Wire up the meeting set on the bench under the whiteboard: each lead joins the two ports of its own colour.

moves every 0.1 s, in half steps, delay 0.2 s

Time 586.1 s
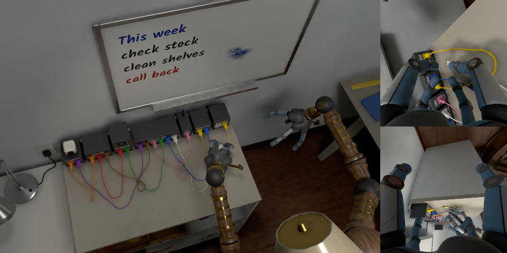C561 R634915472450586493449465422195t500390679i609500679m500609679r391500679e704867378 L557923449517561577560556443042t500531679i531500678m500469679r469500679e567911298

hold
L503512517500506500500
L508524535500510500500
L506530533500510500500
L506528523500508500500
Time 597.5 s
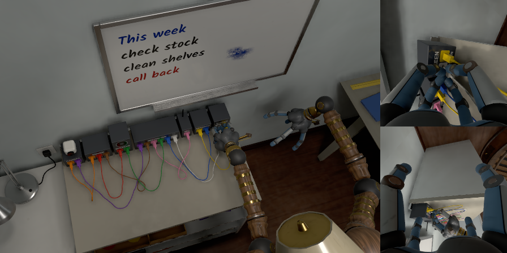C561 R634915472450587493449465422195t500390679i609500679m500609679r391500679e704867378 L558924478479555581588546491009t500520677i509503672m498491671r482494677e593886319

L498500496m501500500
hold
hold
L498498499
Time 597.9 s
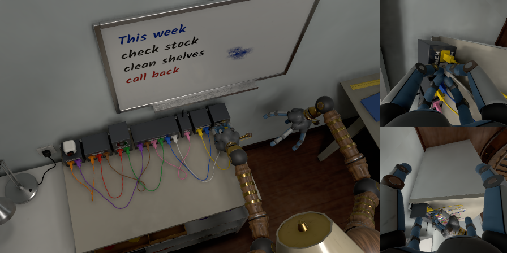C561 R634915472450587493449465422195t500390679i609500679m500609679r391500679e704867378 L558924478479555581588546492013t500521678i512501673m499488673r482495677e593886318

hold
hold
hold
L500498497501498496500
L500498497503496492500
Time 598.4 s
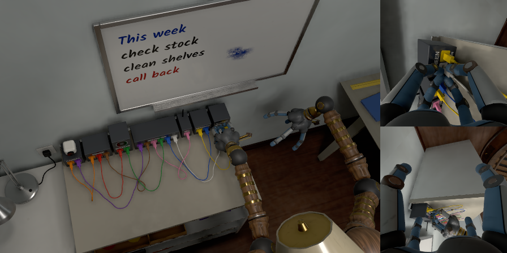C561 R634915472450587493449465422195t500390679i609500679m500609679r391500679e704867378 L558924478479555581588546491013t500521678i512501673m499488673r482495677e593886319

L498498499502496494500
L497498500t500492496r507511496
hold
L496498502
